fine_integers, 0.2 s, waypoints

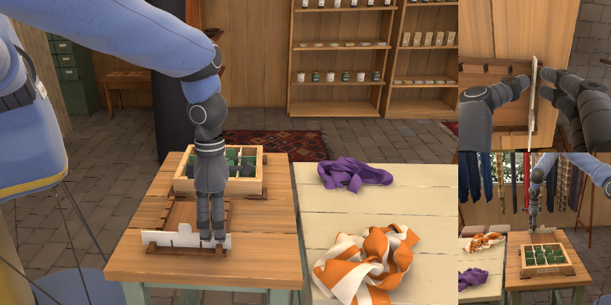R 414 -627 64, -3 -9 -100, -55 -83 9, 13, tips 0 -19 176, 15 17 178, -15 17 178. Camera 160 -1190 549, 42 80 -44, 88 -48 -3
41427,-62702,6372,29215,-8756,-115,1336,0,-1871,17613,1517,1718,17791,-1517,1713,17779

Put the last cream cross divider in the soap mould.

41409,-62614,5508,29210,-8751,-55,1296,0,-1792,17608,1517,1733,17790,-1517,1728,17778
